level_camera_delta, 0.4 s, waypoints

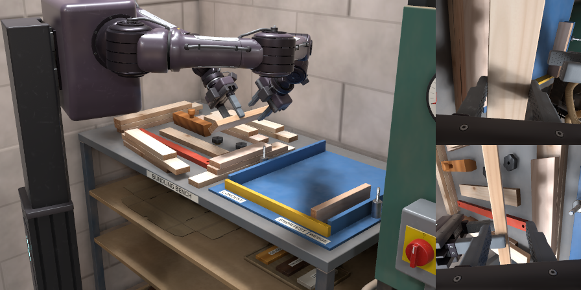R 113 490 1576, -45 73 52, 48 69 -55, 43. L 49 524 1600, 47 71 -53, 47 -70 -53, 49. Base. Camera 685, 0 36 93, 100 1 0

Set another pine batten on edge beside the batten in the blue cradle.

R478520530502500502500 L500500498500500500490 B500500500
